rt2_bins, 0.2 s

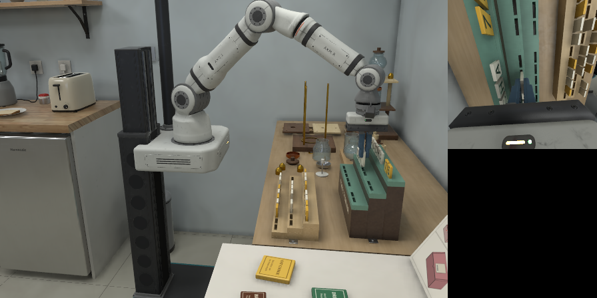R 645 -216 187, 0 0 -100, -100 0 0, 5. Base. Camera 445 -1396 577, -18 93 -31, 98 18 -3

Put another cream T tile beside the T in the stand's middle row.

0 130 128 125 128 128 128 255 128 128 128
